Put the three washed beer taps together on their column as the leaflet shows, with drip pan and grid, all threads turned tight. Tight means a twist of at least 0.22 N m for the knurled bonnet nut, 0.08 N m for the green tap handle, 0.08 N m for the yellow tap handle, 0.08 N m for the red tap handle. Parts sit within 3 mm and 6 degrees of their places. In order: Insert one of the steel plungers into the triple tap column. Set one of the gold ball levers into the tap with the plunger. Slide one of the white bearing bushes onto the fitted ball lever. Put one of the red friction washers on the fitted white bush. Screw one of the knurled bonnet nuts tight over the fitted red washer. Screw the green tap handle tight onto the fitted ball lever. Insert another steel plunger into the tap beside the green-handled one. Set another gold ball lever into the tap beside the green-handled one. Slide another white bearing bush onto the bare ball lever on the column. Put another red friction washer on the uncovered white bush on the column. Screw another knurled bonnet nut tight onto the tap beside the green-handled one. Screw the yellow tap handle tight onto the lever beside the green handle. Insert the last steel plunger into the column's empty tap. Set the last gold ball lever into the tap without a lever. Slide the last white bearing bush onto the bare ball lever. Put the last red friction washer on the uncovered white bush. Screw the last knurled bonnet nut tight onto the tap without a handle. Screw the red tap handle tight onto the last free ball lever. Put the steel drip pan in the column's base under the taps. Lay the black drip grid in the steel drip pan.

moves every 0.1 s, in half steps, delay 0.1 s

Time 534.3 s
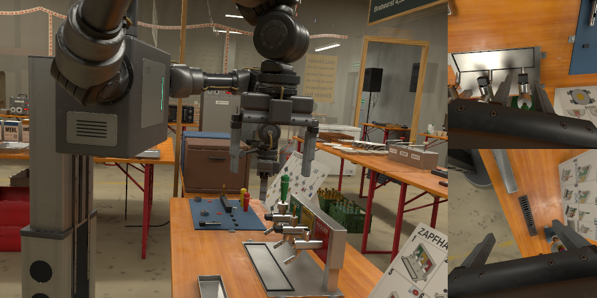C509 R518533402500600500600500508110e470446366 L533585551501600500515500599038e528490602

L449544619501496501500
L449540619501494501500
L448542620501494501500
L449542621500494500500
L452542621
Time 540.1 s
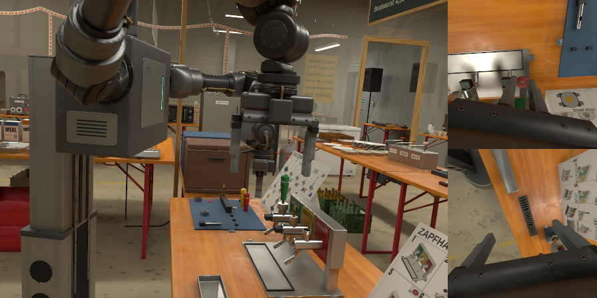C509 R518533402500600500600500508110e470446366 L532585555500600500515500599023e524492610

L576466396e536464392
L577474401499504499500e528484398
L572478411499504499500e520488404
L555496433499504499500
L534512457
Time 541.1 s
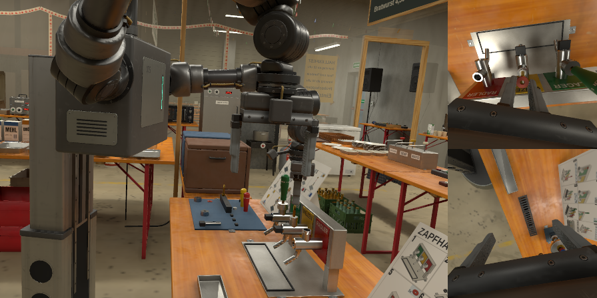C509 R518533402500600500600500508110e470446366 L555580523500600500520500598023e535486575

hold
L500506500
L499512501
L499514501
L500512500
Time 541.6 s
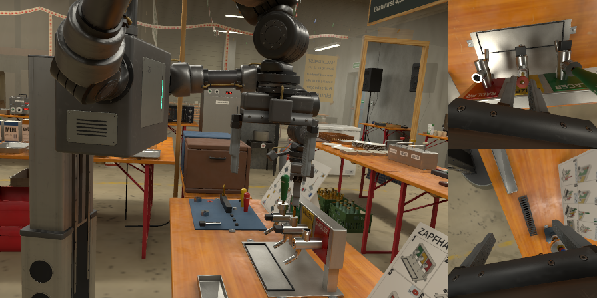C509 R518533402500600500600500508110e470446366 L555581523500600500520500598023e535487575

L500508500
hold
hold
hold
L499508501
L500520500
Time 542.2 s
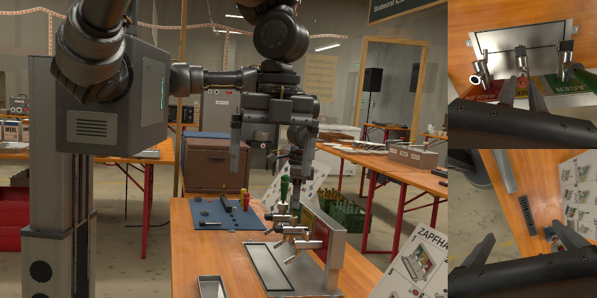C509 R518533402500600500600500508110e470446366 L555583523500600500520500598023e535488574

L500530500
L500534500
L500528500
L500518500500500500511
hold
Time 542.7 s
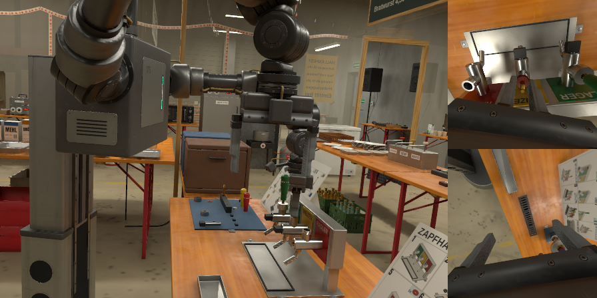C509 R518533402500600500600500508110e470446366 L555590523500600500520500598023e535493574

hold
hold
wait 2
L499490501
L499476501
L493460507e497470508
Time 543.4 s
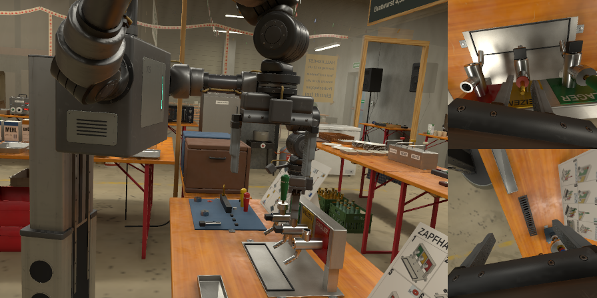C509 R518533402500600500600500508110e470446366 L555590523500600500520500598034e535494574

L480454516500500500516e495462524
L451466538e491474552
L426484561e486486576
L411506583e480500590
L403520599
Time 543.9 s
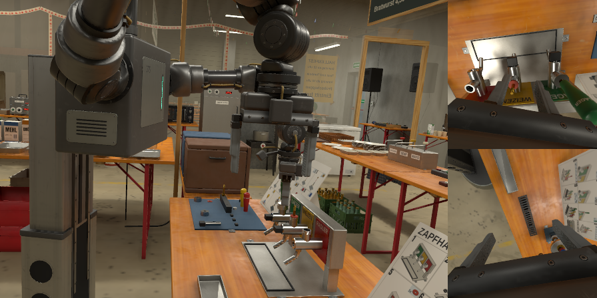C509 R518533402500600500600500508110e471446366 L546581530501600500520500598050e533487584

L406530607
L415536612
L421540615
L425540619e435528612
L428540622
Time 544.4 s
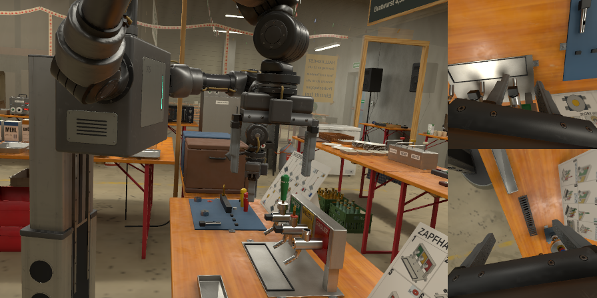C509 R518533402500600500600500508110e471446366 L524589557501600500520500598050e523493612

L432538624
L432540626
L432540624
L432538621
L434538622
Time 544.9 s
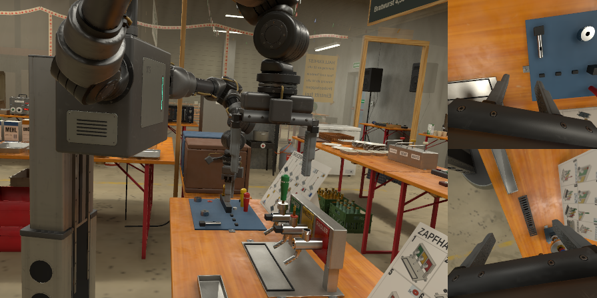C509 R518533402500600500600500508110e470446366 L506599589500600500520500598050e496501642

L432538624
L434538622
L442538608
L452540589
L471534557
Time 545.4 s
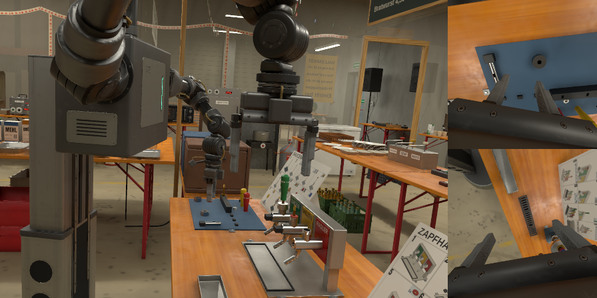C509 R518533402500600500600500508110e470446366 L489609620500600500520500598050e459501658

L485524528
L495512510
hold
L501500499
hold
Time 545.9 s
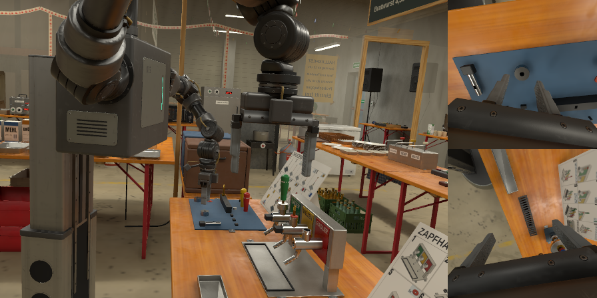C509 R518533402500600500600500508110e470446366 L485615628500600500520500598050e453501659

L500502500
L500510500
L500520500
L499536499
L499546499
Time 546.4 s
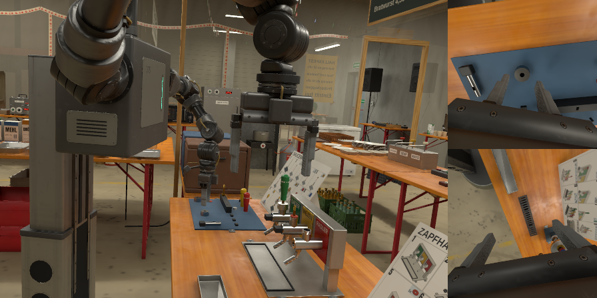C509 R518533402500600500600500508110e470446366 L485617628500600500520500598050e455501658

L500546500
L500538500e520522492
L501526499
L499514499
hold
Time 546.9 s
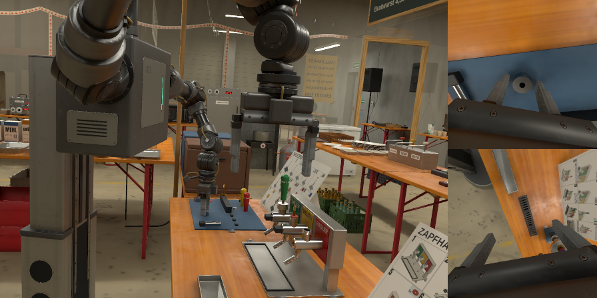C509 R518533402500600500600500508110e470446366 L485628628500600500520500598050e462506657

hold
L500500500500500500492
hold
hold
L499500501500500500492
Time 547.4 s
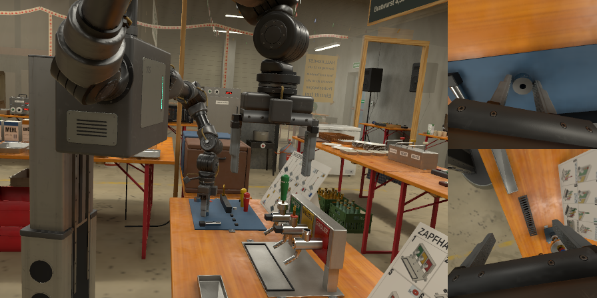C509 R518533402500600500600500508110e470446366 L485628628500600500520500598042e462507656

hold
L500498500500500500492
hold
hold
L500500500
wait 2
L500490500
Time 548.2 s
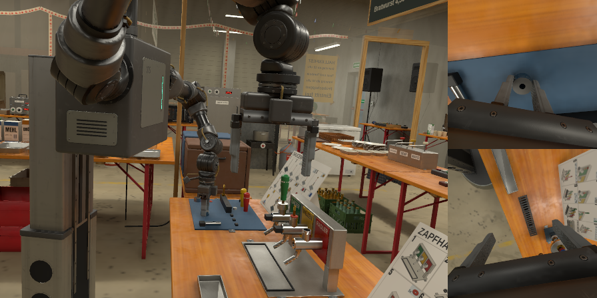C509 R518533402500600500600500508110e470446366 L485628628500600500520500598034e462507656

L502478496
L512460478
L526448457500502500500
L542444431
L556446407501502501500
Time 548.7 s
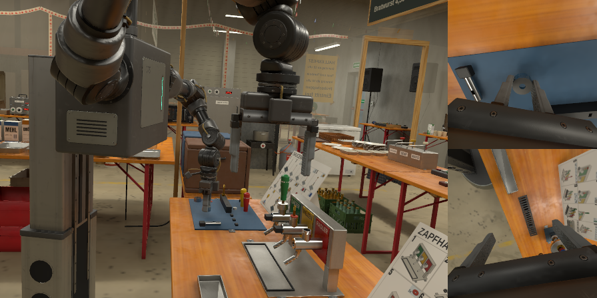C509 R518533402500600500600500508110e470446366 L487621624501600500520500598034e461505657

L563446395501502501500
L566448392500504500500e615506456
L566448392
L566446392
L563448392500502503500
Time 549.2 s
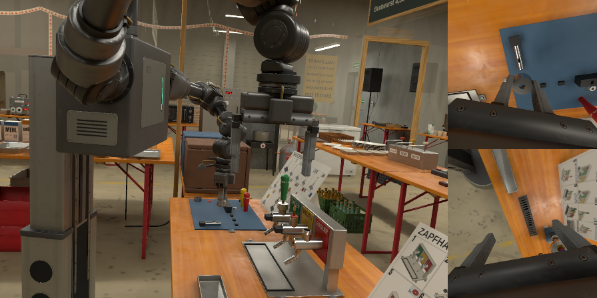C509 R518533402500600500600500508110e470446366 L503607598501600500522500597034e485506648

L566448389
L565452390500502500500e611470399
L566452389500504500500e604450395
L567450391e589452393
Re501502501 L566450392e573454394
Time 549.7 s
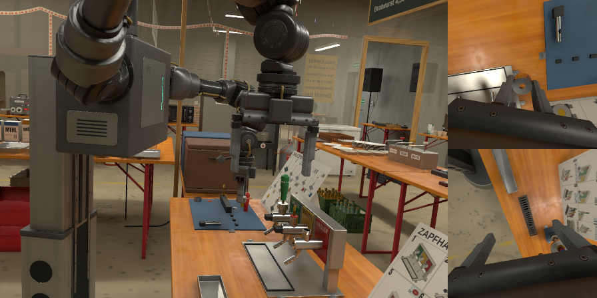C509 R518533402500600500600500508110e470446366 L520594570500600500525500597034e514500624

L563452392500502500500e563442389
L566452392499504499500e550446390
L572454395e539458398
L576458399e530468401
L580462407499502499500
